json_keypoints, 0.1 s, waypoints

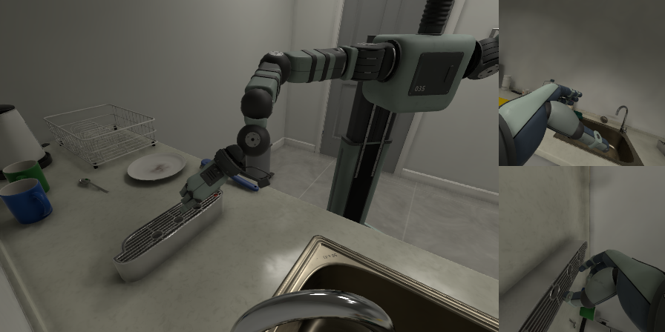R 368 -743 94, -39 -47 -79, 74 -67 4, 30, tips 13 10 104, 13 68 105, 5 36 62, -8 34 55. L 458 51 338, 3 -97 -25, -93 6 -35, 81, tips 13 10 103, 18 -89 104, 3 -89 105, -11 -90 102. Camera 807 -674 436, -86 12 -50, 14 99 0
{"right": {"points": [414.5, -686.1, 188.6, 350.0, -726.4, 92.6, 386.6, -759.7, 94.7], "thumb": [13.0, 10.0, 104.0], "index": [13.0, 67.7, 105.1], "middle": [5.1, 36.5, 62.0], "ring": [-8.2, 34.0, 55.4]}, "left": {"points": [455.1, 167.2, 367.9, 411.4, 54.2, 320.4, 505.5, 47.9, 355.5], "thumb": [12.6, 10.3, 103.3], "index": [17.8, -89.0, 104.3], "middle": [3.3, -89.5, 105.3], "ring": [-10.6, -90.1, 102.1]}}

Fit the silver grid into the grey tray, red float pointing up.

{"right": {"points": [412.6, -648.9, 233.8, 348.0, -689.3, 137.9, 384.3, -722.4, 140.0], "thumb": [12.8, 10.1, 104.0], "index": [13.0, 67.4, 105.1], "middle": [5.1, 36.6, 61.1], "ring": [-8.3, 34.2, 55.0]}, "left": {"points": [455.1, 167.5, 368.0, 411.5, 54.5, 320.4, 505.5, 48.2, 355.7]}}
